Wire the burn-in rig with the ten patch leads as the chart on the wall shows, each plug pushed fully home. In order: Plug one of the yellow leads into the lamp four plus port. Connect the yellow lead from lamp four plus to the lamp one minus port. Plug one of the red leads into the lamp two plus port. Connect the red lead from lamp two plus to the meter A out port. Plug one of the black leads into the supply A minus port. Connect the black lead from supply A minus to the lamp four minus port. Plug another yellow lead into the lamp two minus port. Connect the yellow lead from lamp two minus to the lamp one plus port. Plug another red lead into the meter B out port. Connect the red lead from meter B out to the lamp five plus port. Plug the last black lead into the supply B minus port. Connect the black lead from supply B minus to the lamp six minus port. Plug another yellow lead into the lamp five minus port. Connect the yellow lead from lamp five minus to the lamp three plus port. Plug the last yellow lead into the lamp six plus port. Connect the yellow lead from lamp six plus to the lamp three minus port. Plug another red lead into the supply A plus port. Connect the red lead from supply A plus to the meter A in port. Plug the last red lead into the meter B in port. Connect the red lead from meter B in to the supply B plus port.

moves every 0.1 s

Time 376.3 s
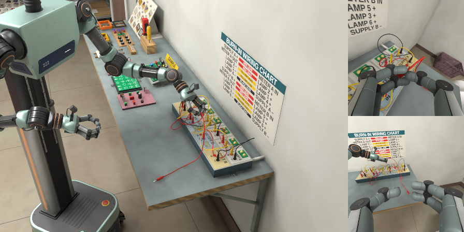C536 R431717531593532515516500401018t500481630i512517631m488517631e299710537 L537749595556551435440472425000t500506630i512494631m488501629e429715661

L503538516479481507500t500487490i500513492m500507495
L502536512480483506500t500486489i500514491m500508494
L501533509483486506500t500487490i500514492m500507495
L500526506487489505500t500486490m500507495
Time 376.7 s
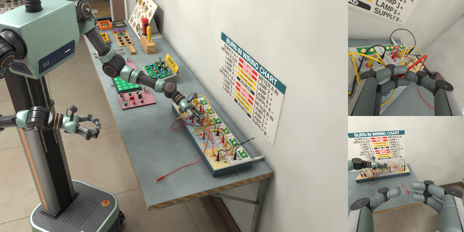C536 R431717531593532515516500401018t500481630i512517631m488517631e299710537 L539764601567539437462445425000t500506630i512494631m488502629e427716660

L500521504490492504500t500489492i500512493m500505496
L500511502494496502500t500492494i500509495m500503498
hold
hold
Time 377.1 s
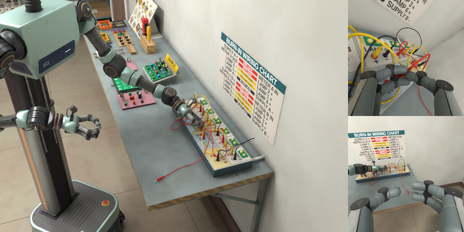C536 R431717531593532515516500401018t500481630i512517631m488517631e299710537 L539770602570536439470437428000t500506630i512494631m488501629e428715658

Lm500503498
hold
hold
L499498499
hold
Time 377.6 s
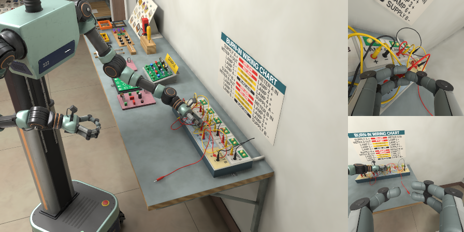C536 R431717531593532515516500401018t500481630i512517631m488517631e299710537 L539770602570536439470437428000t500506630i512494631m488501629e428715658

hold
hold
L498501500497500496500
L497503501495500493500
L498504502496499493500
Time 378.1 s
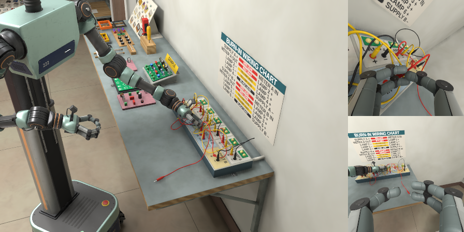C536 R431717531593532515516500401018t500481630i512517631m488517631e299710537 L538770601572531437467436431000t500506630i512494631m488501629e429715657

L499504502
L499506501
L499506501
L499506501
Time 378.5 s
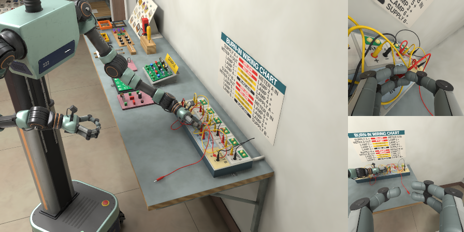C536 R431717531593532515516500401018t500481630i512517631m488517631e299710537 L538773602573527437465436432000t500507630i512494631m488501629e431714655

L499506500
L499504500
Lt500491494i500510495
Lt500494496i500508497m500501499
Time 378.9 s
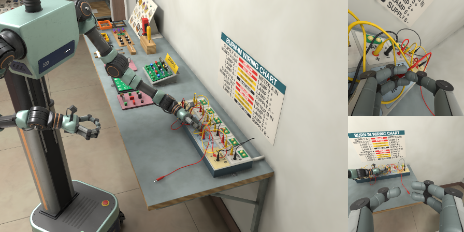C536 R430717531593532515516500401018t500481630i512517631m488517631e299710537 L538774602573527437465436432000t500507630i512494631m488501629e432713654

Lt500496498i500506498m500499500
Lt500496497
L498501500502500503500
L498502500504500506500
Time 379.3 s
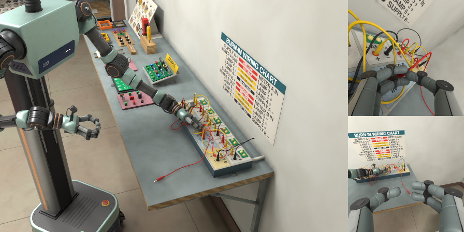C536 R430717531593532515516500401018t500481630i512517631m488517631e299710537 L538774602573527437465436431000t500507631i512495632m488500629e432714654

L498502501506500508500m500501500
L498502502507500509500i500505497
L498502502508500509500
L498502502508500509500
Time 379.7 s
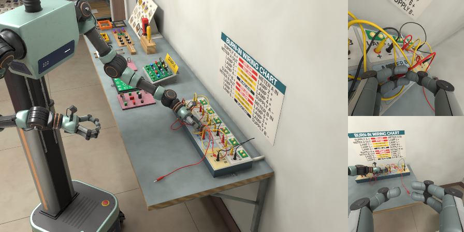C536 R430717531593532515516500401018t500481630i512517631m488517631e299710537 L538775601569542441473440425000t500508630i512495632m488500630e430715656

L498503503508500510500t500494496i500506497m500501499
L498503503508500510500
L498505504507499509500t500492495i500507496m500502498
L498509505
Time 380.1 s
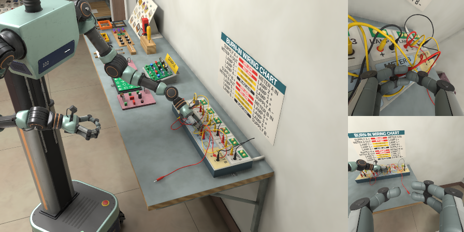C536 R430717530593532515516500401018t500481630i512517631m488517631e299710537 L538775602563555445479445419000t500508630i512495632m488501630e431714656

L497512505
L496515505501500502500t500491494i500508495m500503498
L496516505
L496515504
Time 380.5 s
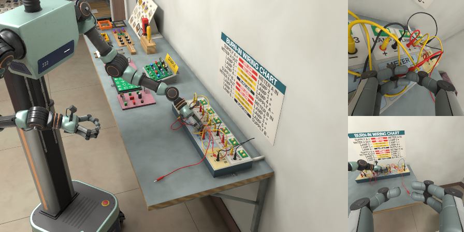C536 R430717531593532515516500401018t500481630i512517631m488517631e299710537 L539777603562557447481445418000t500509630i512496631m488501629e432713655

L496516503t500489494i500508496m500504498
hold
L496513502t500488493i500508495m500504497
hold
hold
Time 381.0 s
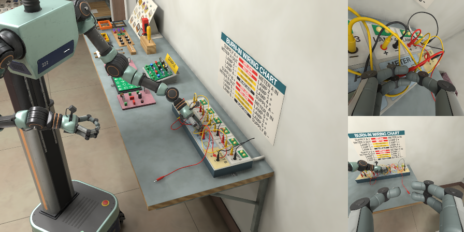C536 R430717531593532515516500401018t500481630i512517631m488517631e299710537 L539777603563557447481446418000t500509629i512496630m488502629e433713655

L496516503t500486493i500510495m500504497
L496519503
L496518502t500485491i500510494m500505496
hold
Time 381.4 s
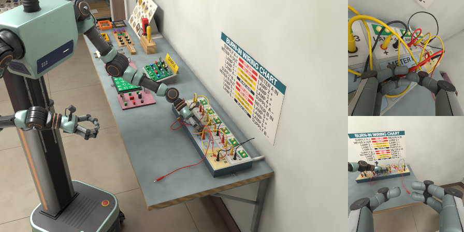C536 R429716531594532515516500401018t500481630i512517631m488517631e299710537 L539778603563557447480445419000t500509629i512496630m488503628e434713654

hold
Lt500484491i500511494m500506496
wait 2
L496521503t500483490i500512493m500506495
L497523504
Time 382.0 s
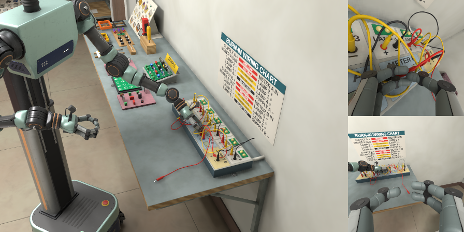C536 R429716531594532515516500401018t500481630i512517631m488517631e299710537 L539778603563556447480445419000t500509629i512497629m488504628e434712654

L497523504t500482488i500513493m500507494
hold
hold
hold
